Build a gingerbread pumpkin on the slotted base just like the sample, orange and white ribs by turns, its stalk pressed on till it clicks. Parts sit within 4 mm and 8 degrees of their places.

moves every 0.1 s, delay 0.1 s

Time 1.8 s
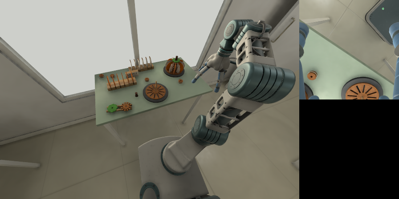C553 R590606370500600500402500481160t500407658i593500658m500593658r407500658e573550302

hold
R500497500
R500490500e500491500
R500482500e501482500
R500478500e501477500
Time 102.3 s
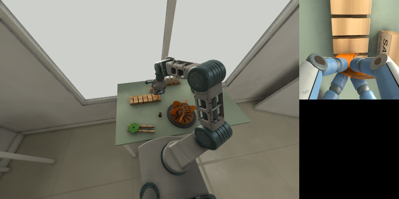C553 R517657388498599511558492581013t500484658i515500658m500516658r484500658e552562324

R501475499m500493496
R504464496
R508456492500498499500
R514449488499495499500
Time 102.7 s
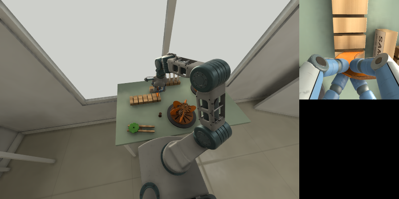C553 R518648387498599511558492581010t500486658i515500656m500515657r485500658e553559321

R520446482499492500500
R530452473499489500500
R538463465500487500500
R544480459500488499500
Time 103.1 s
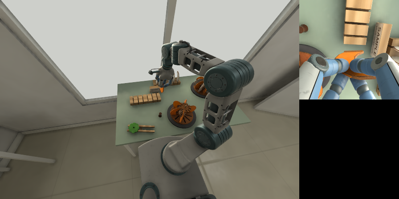C553 R526627380497599511548492587010t500486658i515500656m500515657r485500658e562553309

R548492456499489499500
R549499455499489500500
R549500454499489500500
R549501454499489500500
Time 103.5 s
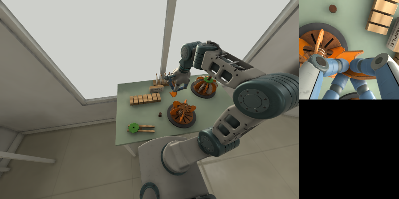C553 R545622362495599510533492594010t500486658i515500656m500515657r485500658e573549288

R549501455499489499500
R549501455499489499500
R548502455499490500500
R543510460499493500500
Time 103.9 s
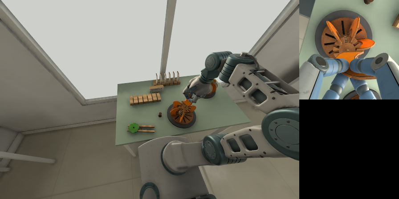C553 R566622343494599510517492598010t500486658i515500656m500515657r485500658e577550266

R535520469499495500500
R519532485
R504540498
R495544506
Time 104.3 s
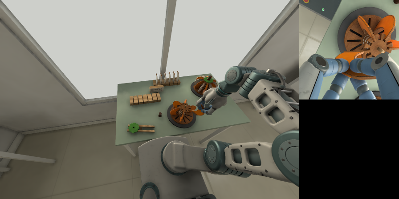C553 R580630331492599509509492599010t500486658i515500656m500515657r485500658e574550256

R494543508
R495538507500500499500
R495531505
R496518503i495499498m499495498r509499496
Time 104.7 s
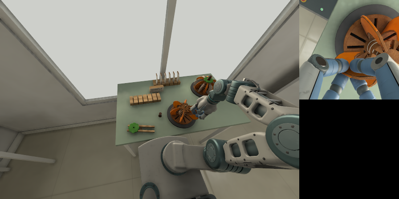C553 R578648333493599508509493599010t500486658i515500656m500515657r485500658e576549264

R499506501
hold
hold
hold
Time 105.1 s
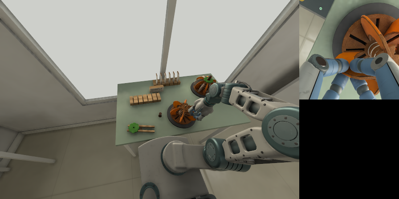C553 R577652334493599508509493599010t500486658i515500657m500515657r485500658e577549268

R497502503
R496504505499501499500
R497504504
R499504502
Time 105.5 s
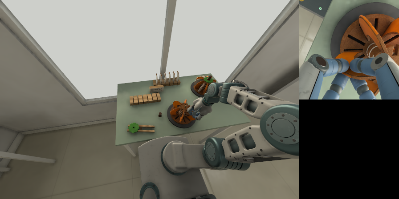C553 R576653335494600507510493599010t500486658i515500657m500515657r485500658e577549269

R500505500
R500506500
R500504500
hold
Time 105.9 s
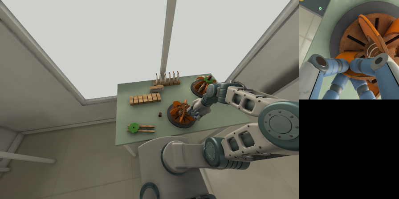C553 R576655335494600507510494599010t500486658i515500657m500515657r485500658e577549271

hold
R500502500
R500505500t500504498i496499498m499496498r507499497
Rt500501499i499500499m500499499r502500499
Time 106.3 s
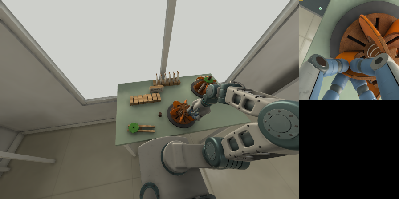C553 R576656335494600507510493599010t500486658i515500657m500515657r485500658e577549272

Rt500499500i501500500m500501500r499500500
Rt500497500i503500500m500503500r497500500
Rt500495500i505500500m500505500r495500500
Rt500492499i509500500m500508500r492500499
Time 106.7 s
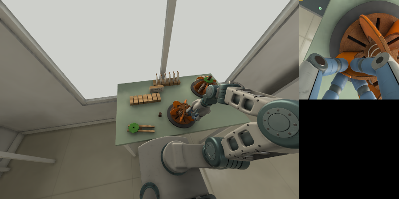C553 R576657335494600507510493599014t500484658i517500657m500517657r483500658e577549272

Rt500493500i506500501m500506501
Rt500497500i503500501m500502501r497500500
R500498500
R500486500m500499500
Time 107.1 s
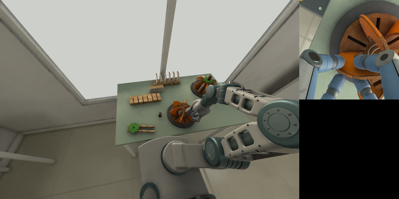C553 R576657335494600507510493599027t500477657i523500658m500523658r477500657e577549272

R500472501
R499460508500501500500
R499457519500503500500t500501500i498500499m500498499r502500499
R498471539499506500500i499500500m500499500r501500500
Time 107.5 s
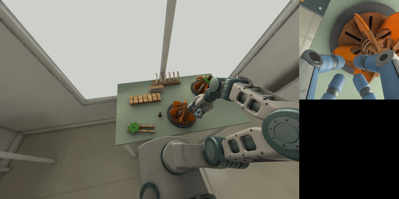C553 R576644337494600508511493599026t500477657i523500658m500522658r477500658e577549267

R496489558499509500500
R495500569500510500500e503505564
R496501570501510500500m500501500
R496500567501510500500
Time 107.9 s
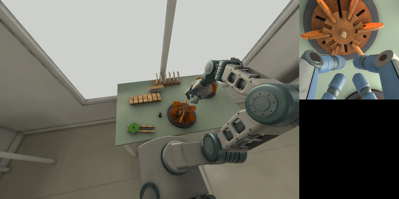C553 R575639360495600507524494597024t500478657i522500658m500522658r478500658e577550284

R495500570501510500500
R495502570501510500500
R496501568502510500500
R496500569502510500500
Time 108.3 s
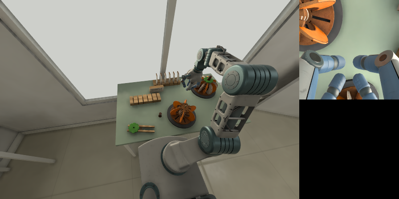C553 R573639389496600508537494593025t500478657i522500658m500522657r478500658e576555311

R496500570501510500500
R496501570501511499500
R496502568502510499500e488534561
R495507564502509500500
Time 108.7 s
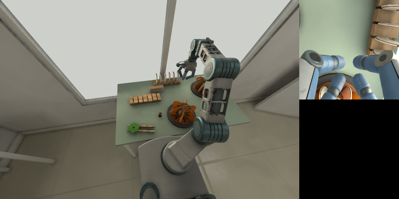C553 R571639418497600509551494586025t500478657i522500658m500522657r478500658e572565337

R497514555502508500500
R498523535
R499527513501502499500
R501518501
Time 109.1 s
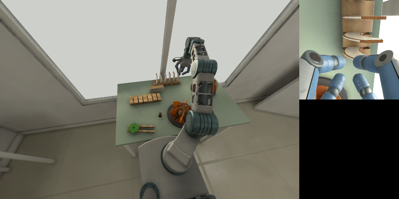C553 R570646436498600510558493581025t500478657i522500658m500522658r478500658e568579357

hold
hold
hold
hold
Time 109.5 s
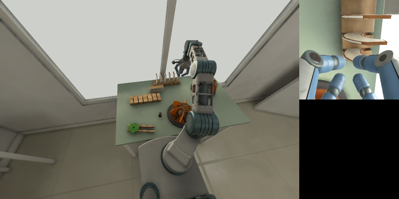C553 R570649436498599510558493581025t500478657i522500658m500522657r478500658e567580358

R501510501
R501518501
R500515500
Re496493500
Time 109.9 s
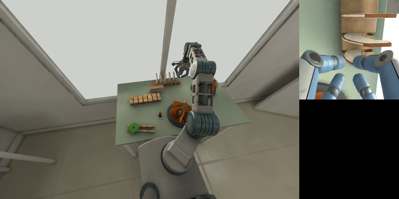C553 R570654437498599510558493581025t500478657i522500658m500522657r478500658e567581358

R500500500e493488501
Re492489502
R500504500t500505500i495500500m500495500r506500500
R500511499
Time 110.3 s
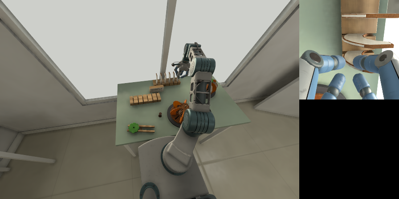C553 R570654437498599510558493581025t500478657i522500658m500522657r478500658e565578359

R500514500t500505500i494500500m500495500r506500500
Rt500505500i494500500m500495500r506500500
R500502500t500505500i494500500m500495500r506500500
Rt500505500i499500500m500497500r506500500
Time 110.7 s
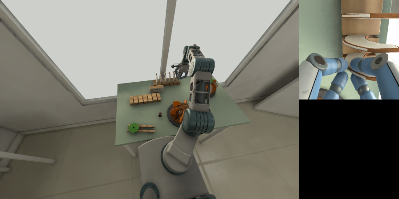C553 R570658436498599510558493581012t500485657i516500658m500517658r485500658e565579359

Rt500505500i500500499m500500499r506500499
Rt500505500r506500499
Rt500506499r506500499
Rt500503498i495500498m500495498r505500497
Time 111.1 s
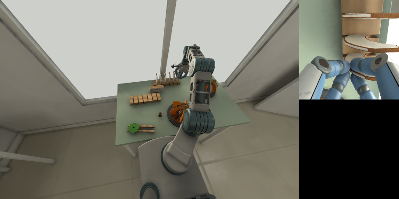C553 R570658436498599510558493581008t500489659i516500658m500517658r489500659e565579359

Rt500504497i492500497m500492497r508500495
Ri491500497m500491497
R500494500t500505497
R500482499r508500496
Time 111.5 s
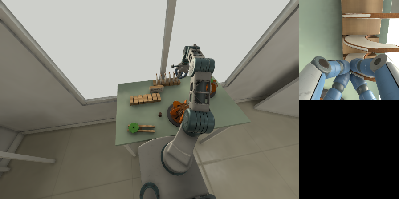C553 R570658436498599510558493581006t500490658i514500658m500515657r490500658e565579359

R502473491500497500500i493500496
R507472475500491500500i492500496
R511475461500480500500
R513479455500466501500m500492496r509500495
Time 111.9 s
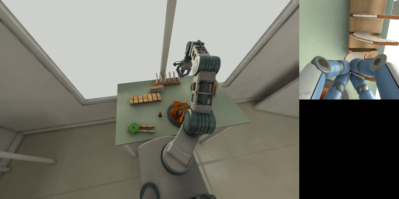C553 R572648430498599511551492586006t500490657i514500658m500515658r490500658e566573354

R512482455500456500500
R512485456499452500500
R512485457499451500500
R512485458499452500500
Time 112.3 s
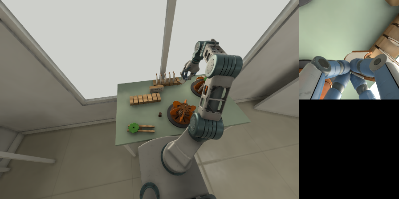C553 R577641411492599508492492599006t500490657i514500658m500515657r490500658e573563338

R512485458499452500500
R511485458499452500500
R511485458499451500500
R511485458499451500500
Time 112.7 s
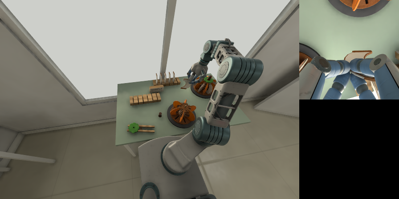C553 R582634394490599501430492571006t500490657i514500658m500515657r490500658e578558325

R512487455499454500500
R512489451499460500500
R509500454499471500500
R503519468499485500500e504499474
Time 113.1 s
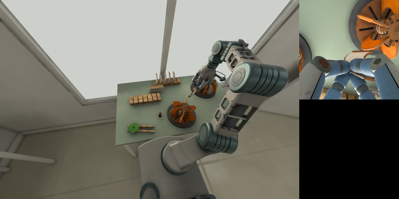C553 R587629375491599495402492517006t500490657i514500658m500515657r490500658e581555310

R497536482
R494544491
R493543494500500500500
R494538495
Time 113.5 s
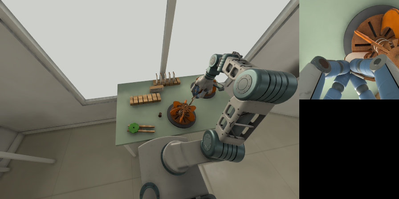C553 R586644367492599493401492509006t500490657i514500658m500515657r490500658e582555304

R496527496
R497513499
R499503500
hold
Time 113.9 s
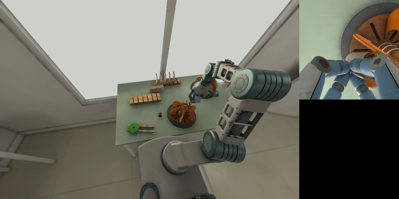C553 R584654366492599493401492510006t500490657i514500658m500515657r490500658e582556306

hold
R495501497502500499500
R491502495503499498500
R493502495503499498500
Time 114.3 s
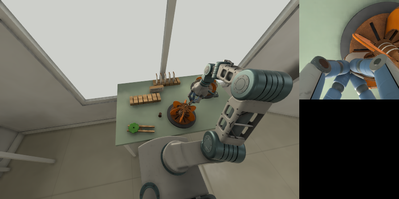C553 R583654365493600495401493509006t500490657i514500658m500515657r490500658e581556305

R498503498501500499500
R501506500
R500507501
R500504500
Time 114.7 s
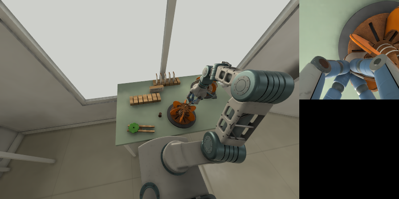C553 R582656364494600497401494509006t500490657i514500658m500515657r490500658e580555304

hold
hold
hold
R500503500
R500505500i492500496
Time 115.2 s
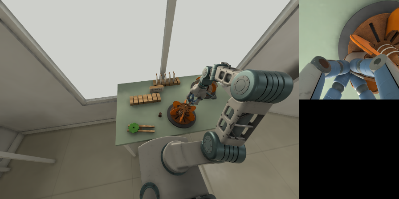C553 R582657364494600497401494509006t500490657i514500658m500515657r490500658e580556304

Rt500501498i496500497m500496497r504500497
Rt500494500i502500499m500502499r495500499
Rt500490500i507500500m500506500r490500500
Ri507500500m500506500r490500500
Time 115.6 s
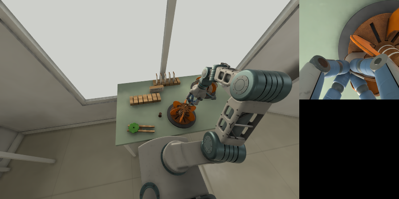C553 R582658364494600497401494509008t500488657i515500657m500516657r489500657e580556305

Rt500494500i506500500m500505500
Ri502500500m500502500
hold
R500498500
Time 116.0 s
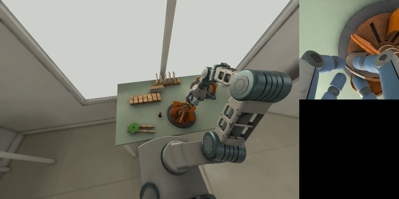C553 R582658364494600497401494509023t500479657i522500657m500521657r480500657e580556305

R500489500
R499477501500501500500
R498466506500505500500
R495464515500512500500t500499500i501500500m500501500r499500500
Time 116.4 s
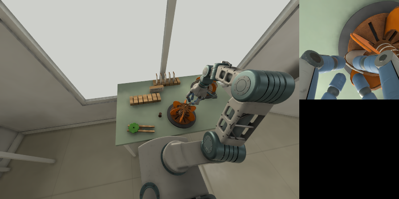C553 R582653364494600497401494509023t500479657i521500657m500521657r479500657e580555303

R490476532499526501500
R485491547499540501500
R483500554499547501500e495513542
R483501554500549501500
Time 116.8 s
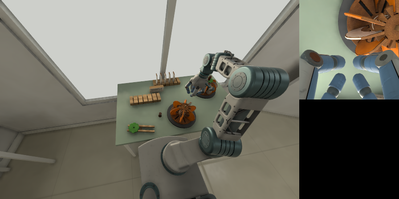C553 R578643376493600498410494543025t500478657i522500657m500522657r478500657e578555309

R484500552500549501500
R483500552500549501500
R482501552501550501500
R483500552502550501500
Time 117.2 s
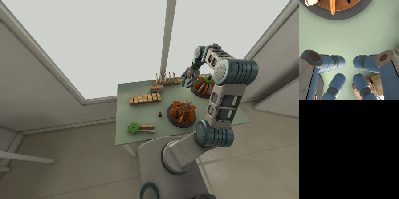C553 R571643399492600503460494591025t500478657i522500657m500522657r478500657e575560327

R483499552502550501500
R483500553501548501500
R482501553501542500500
R484503549501533500500e480527541
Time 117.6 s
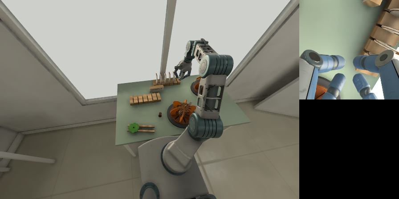C553 R564643421495600508529493595025t500478657i522500657m500522657r478500657e567566344

R490512532501520500500
R497519513
R500514502
hold
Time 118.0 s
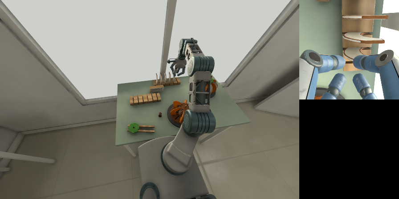C553 R560647435498600510558493581025t500478657i522500657m500522657r478500657e561575356

R500500500501500500500
R501500500
hold
hold
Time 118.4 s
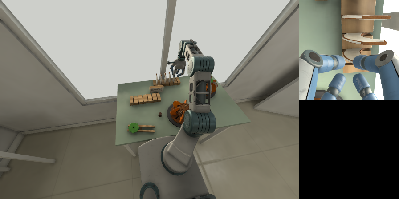C553 R560649435498599511558493581025t500478657i522500657m500522657r478500657e561575356

R500510500
R501520500500500499500t500504500i495500500m500496500r505500500
R501524500
R500520500t500504500m500496500
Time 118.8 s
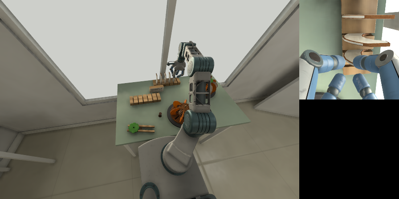C553 R560653435498599510558493581024t500479657i522500657m500522657r479500657e561576357

R500512499t500504500i495500500m500496500r505500500
Rt500504500i495500500m500496500r505500500
Rt500504500i495500500m500496500r505500500
R500500500t500504500i501500500m500501500r505500500
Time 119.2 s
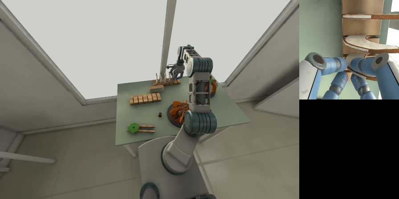C553 R560658435499599510558492581014t500484657i516500658m500517657r485500657e561577357

Rt500504500i501500499r505500500
Rt500504500i501500499r505500500
Rt500505500r506500500
Rt500505500
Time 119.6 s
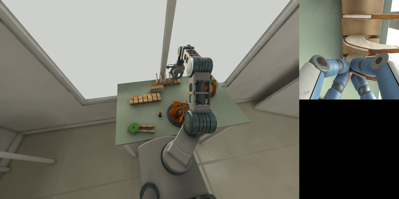C553 R560658435499599511558492581011t500488658i516500657m500518657r489500658e561577357

Rr503500499
R500498500t500504497i495500498m500495498r507500496
R500488500
R500477498t500505497i494500498m500494498r509500496
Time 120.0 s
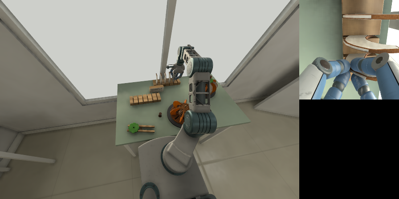C553 R560658435499599511558492581009t500489659i516500657m500518657r490500659e561577357

R499472486r508500496
R498475472500499500500t500505498
R498485457499494500500
R498495451499486500500r507500496e511476459
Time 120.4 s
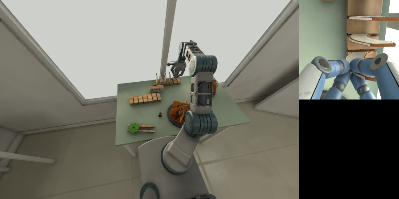C553 R559648429499599511558492581008t500489658i515500657m500516657r491500659e562570351

R498500461499472500500t500504497e513486468
R499501474499461500500
R499501485499456500500
R499501489499455500500t500503498r506500496
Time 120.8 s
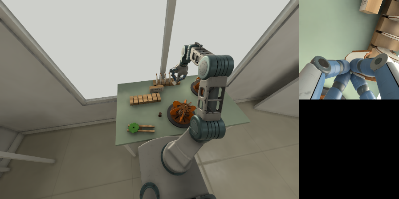C553 R559647413496599509525492596008t500489658i514500657m500516657r491500659e566563338

R499500490499455500500
R499500491499455500500
R499500492499455499500r506500497
R500500492500456499500
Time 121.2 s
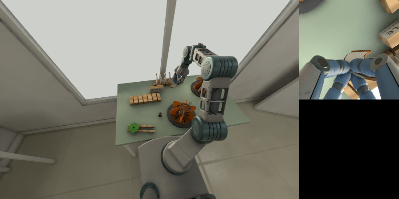C553 R558648408491600504461493592008t500489657i514500657m500516657r490500658e568563336

R500501492500456500500e504506500
R500501492500455500500t500502498r505500497e504507500
R499500492500455499500e501506499
R499500492500455499500
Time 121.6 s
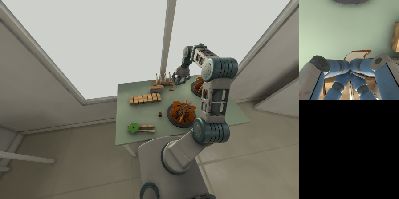C553 R558648405491600498413493550008t500489657i514500657m500516657r490500658e570565336

R499500491500455500500
R499500491500456500500
R499500490500456500500t500502499
R498500489500455499500
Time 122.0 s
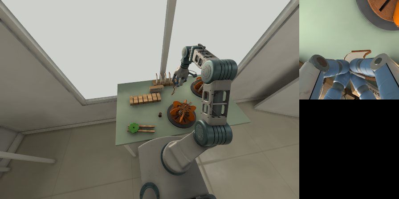C553 R558648401494600494401494487008t500488657i514500657m500516657r490500657e569567335

R499500486500455499500
R499501482501457500500
R500503475501468500500
R502505469500480500500r504500497
